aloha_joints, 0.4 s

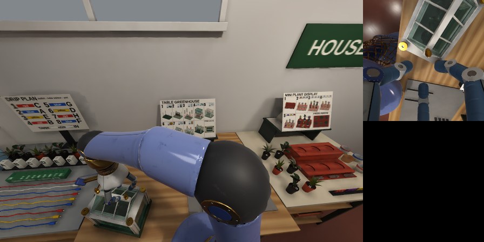R joints -55 9 4 102 -1 69 76, 272 348 319, 1 1 -100, 96 -28 1, 40, tips 0 -28 147, 24 14 146, -24 14 147. Torso joints 584. Base. Camera 27 143 805, 81 -8 -58, -9 -100 0
[-0.958, 0.161, 0.076, 1.774, -0.016, 1.197, 1.322, 0.28, 0.000, -0.028, 0.147, 0.024, 0.014, 0.146, -0.024, 0.014, 0.147, 0.584, 0.000, 0.000, 0.000]

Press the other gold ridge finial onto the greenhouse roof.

[-0.947, 0.018, 0.079, 1.865, -0.005, 1.255, 1.311, 0.28, 0.000, -0.028, 0.147, 0.024, 0.015, 0.147, -0.024, 0.014, 0.147, 0.584, 0.000, 0.000, 0.000]
